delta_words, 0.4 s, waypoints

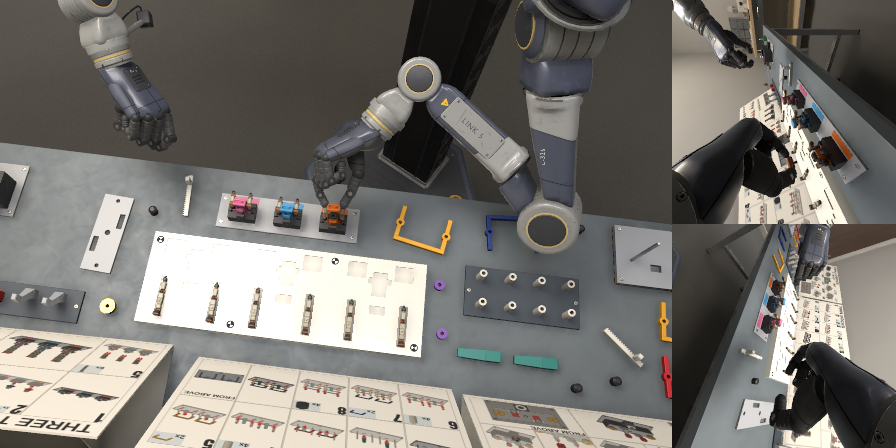R -305 889 477, -27 81 -51, 86 -3 -50, 19, tips 16 23 107, 17 71 108, 6 44 74, -10 40 66, -21 39 60. L 19 907 387, -8 60 -79, 100 3 -7, 8, tips 16 -30 124, 16 -62 125, 7 -45 63, -11 -43 56, -22 -42 51. Base. Camera 1006, 2 93 36, 100 -2 0

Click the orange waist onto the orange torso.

R right 0 tipaway 0 open 1t500500500i500500501m500500499r500502498l500500500 L down 22 away 2 tipnear 1 close 8t501495499i500506498m500500500r500500500l500500500 B500500500
